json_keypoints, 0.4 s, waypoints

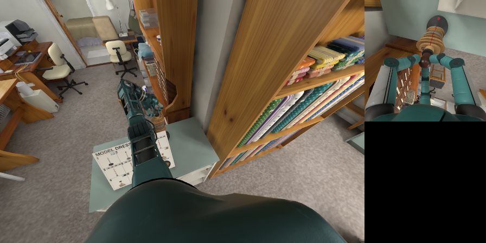R 655 -92 1105, 15 -21 -97, 43 89 -13, 23, tips 0 -21 151, 17 10 151, -17 10 151. Base. Head -24 52. Camera 99 -30 1682, 56 -25 -79, -41 -91 0
{"arm": {"points": [636.6, -65.9, 1221.0, 645.4, -111.0, 1108.1, 663.9, -72.2, 1102.3], "thumb": [0.0, -20.6, 151.0], "index": [16.7, 9.6, 150.7], "middle": [-17.4, 10.1, 151.4]}, "base": [0.0, 0.0, 0.000], "head": [-0.421, 0.910]}

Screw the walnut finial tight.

{"arm": {"points": [637.7, -66.8, 1221.3, 644.5, -113.0, 1108.4, 665.2, -73.1, 1102.5], "thumb": [0.0, -21.6, 151.1], "index": [18.4, 10.1, 151.0], "middle": [-18.4, 10.0, 151.4]}, "base": [0.0, 0.0, -0.001]}
